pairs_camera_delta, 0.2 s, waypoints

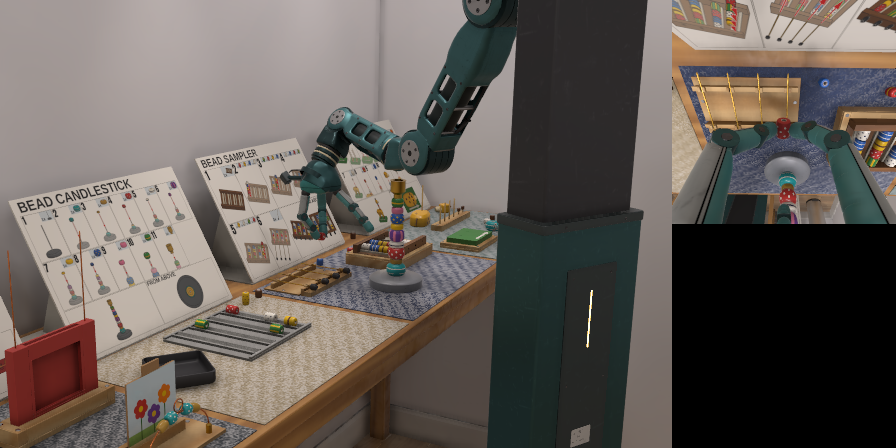R -28 17 1959, 5 98 19, 85 -14 51, 83, tips 0 -18 152, 14 8 153, -100 58 134. Base. Camera 560, 1 -97 -23

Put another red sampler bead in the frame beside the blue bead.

position x=+35 y=-6 z=+37 rotation rx=+0.3 ry=+0.2 rz=-0.3 grip=-14 thumb thumb_x=+0 thumb_y=+2 thumb_z=-1 index index_x=-4 index_y=-3 index_z=-2 middle middle_x=+0 middle_y=+0 middle_z=+0 | base forward=+0 left=+0 turn_left=+0.0
